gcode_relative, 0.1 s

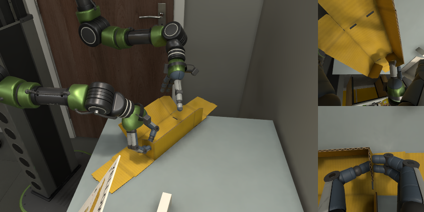R 538 -72 865, 48 -9 -87, -27 -96 -5, 0, tips 0 -5 126, 12 9 130, -12 9 132. L 536 106 932, 1 -34 -94, 59 -76 28, 126, tips 0 103 127, 12 -103 128, -12 -101 130. Base. Camera 818 -578 1476, -35 72 -61, 90 43 -1

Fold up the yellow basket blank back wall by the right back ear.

T2 G91 G1 X-4.2 Y-3.2 Z-0.7 A-1.8 B1.5 C3.3 S126.1
